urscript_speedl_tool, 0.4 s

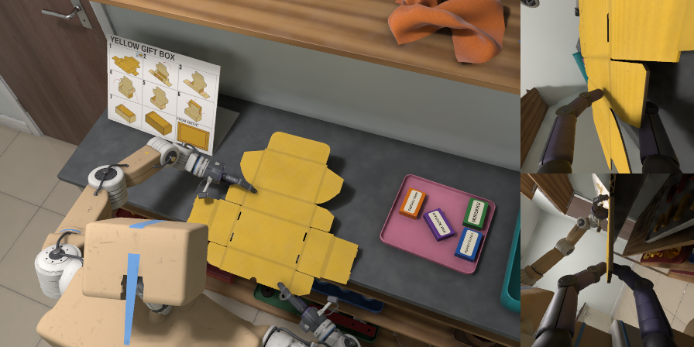R -100 1425 575, -67 -15 73, 14 94 32, 0, tips 0 -6 144, 0 6 146. L -179 1345 845, 87 36 -34, -21 89 41, 7, tips 0 10 146, 0 -14 146. Base. Camera 1397, -9 83 56, 99 11 0

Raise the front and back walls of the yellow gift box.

speedl(in_tool([0.013, -0.064, 0.004, -0.59, -0.02, 1.28]), a=5) # right
rq_move(255) # right
set_thumb([0.000, 0.000, 0.000]) # right
set_index([0.000, 0.000, 0.000]) # right
speedl(in_tool([-0.002, 0.031, 0.013, 0.00, 0.00, 0.03]), a=5) # left
rq_move(255) # left
set_thumb([0.000, 0.000, 0.000]) # left
set_index([0.000, 0.013, 0.000]) # left
set_base([0.000, 0.000, 0.000])
